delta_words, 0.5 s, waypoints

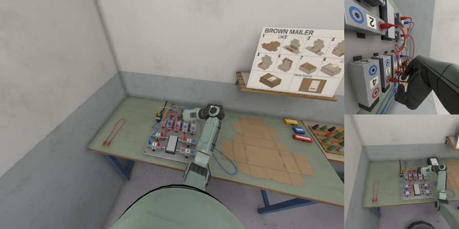R 104 656 619, -10 66 74, -99 1 -15, 6, tips 22 38 129, 24 75 131, 8 52 89, -13 48 80. Base. Head 7 46. Camera 755, 0 72 70, 100 0 0

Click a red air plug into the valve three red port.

R down 3 close 6t500506500i501490500m500500500r500500499 B500500500
